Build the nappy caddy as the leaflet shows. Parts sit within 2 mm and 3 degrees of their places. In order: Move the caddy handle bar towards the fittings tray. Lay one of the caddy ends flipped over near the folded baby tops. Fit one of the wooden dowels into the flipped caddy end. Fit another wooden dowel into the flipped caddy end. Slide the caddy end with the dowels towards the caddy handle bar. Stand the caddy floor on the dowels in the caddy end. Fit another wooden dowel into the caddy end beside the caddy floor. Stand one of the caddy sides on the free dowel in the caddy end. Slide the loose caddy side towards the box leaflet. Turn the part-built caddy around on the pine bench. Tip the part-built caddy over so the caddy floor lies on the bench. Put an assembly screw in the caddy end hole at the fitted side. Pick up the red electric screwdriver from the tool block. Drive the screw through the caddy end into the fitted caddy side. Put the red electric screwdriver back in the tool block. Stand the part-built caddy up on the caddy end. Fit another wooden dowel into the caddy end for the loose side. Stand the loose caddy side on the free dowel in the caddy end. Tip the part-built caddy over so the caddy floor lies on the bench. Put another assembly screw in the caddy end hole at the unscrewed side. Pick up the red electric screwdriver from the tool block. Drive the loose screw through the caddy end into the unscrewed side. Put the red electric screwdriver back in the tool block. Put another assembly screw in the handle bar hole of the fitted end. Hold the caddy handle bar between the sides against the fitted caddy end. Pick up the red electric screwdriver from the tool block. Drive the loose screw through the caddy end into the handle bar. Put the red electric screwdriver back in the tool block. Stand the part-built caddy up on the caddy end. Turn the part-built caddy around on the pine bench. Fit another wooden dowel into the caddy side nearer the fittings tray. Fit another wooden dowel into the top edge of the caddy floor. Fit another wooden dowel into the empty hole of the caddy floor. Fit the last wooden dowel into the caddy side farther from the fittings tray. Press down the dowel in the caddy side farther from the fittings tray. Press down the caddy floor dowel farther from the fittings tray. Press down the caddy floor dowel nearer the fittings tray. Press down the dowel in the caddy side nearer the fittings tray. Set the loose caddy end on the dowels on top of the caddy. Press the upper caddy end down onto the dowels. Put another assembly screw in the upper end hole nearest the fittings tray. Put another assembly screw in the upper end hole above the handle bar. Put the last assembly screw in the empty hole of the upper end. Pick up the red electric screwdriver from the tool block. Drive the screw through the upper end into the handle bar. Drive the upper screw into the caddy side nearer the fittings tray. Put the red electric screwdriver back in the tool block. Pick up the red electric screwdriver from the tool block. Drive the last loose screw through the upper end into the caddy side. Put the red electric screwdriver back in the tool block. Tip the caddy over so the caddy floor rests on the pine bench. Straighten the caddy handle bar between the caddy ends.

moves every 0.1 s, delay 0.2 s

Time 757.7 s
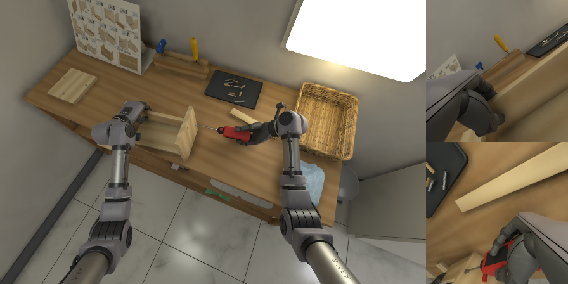C566 R522669337401504515504600505022t497524621i521547618m505573624r486578622l467572609e556641245 L426674358512593536474538411009t515462623i522438626m505439627r488437621l470444609e426645240 E500566

Rr502493499l507497500
Rr502493499l507497500
R494500500t516543483r502493499l507497500
Rr502493499l507496500
Rr502494499l506496500
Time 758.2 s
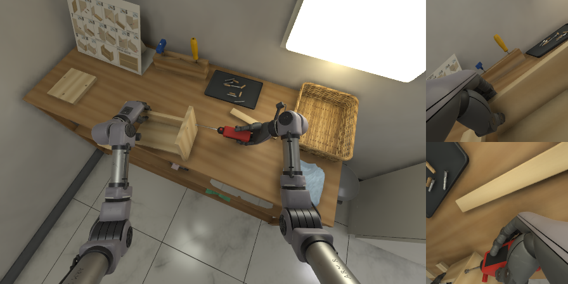C566 R522669337401504515504600505022t496523621i521547618m505573624r486578622l467572609e556641245 L426674358512593536474538411009t515462623i522438626m505439627r488436621l470444609e426645240 E500566

Rr502494499l506496500
Rr502494499l506496500
Rt517543483r502494500l506496500
Rr502494500l506496500
Rt518543483r502494500l506496500
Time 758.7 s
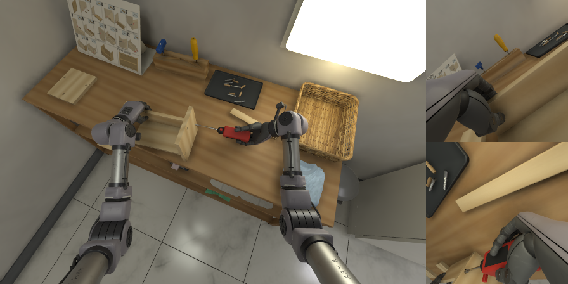C566 R522669337401503515504600506022t496523621i521547618m505573624r486578621l467572609e555642245 L426674358512593536474538411009t515462623i522438626m505439627r488436621l470444609e426645240 E500566

Rr502493499l506496500
Rr502493499l506496500
Rr502493499l506496500
Rt518543483r502493499l506496500
Rr502493499l506496500
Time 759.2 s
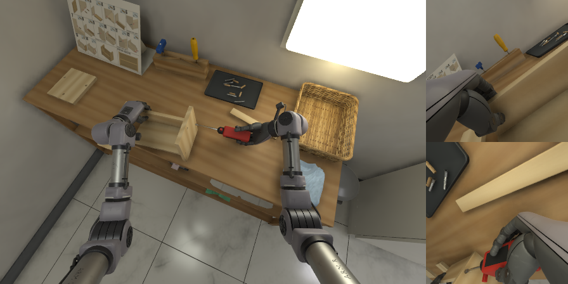C566 R522669337401503515504600506022t496523621i521547618m505573624r486578622l467572609e555642245 L426674358512593536474537411009t515462623i522438626m505439627r488436621l470444609e426645240 E500566

Rr502493499l506496500
Rr502493499l506496500
Rr501493499l506496500
Rt518543483r501493499l506496500
Rr501493499l506496500
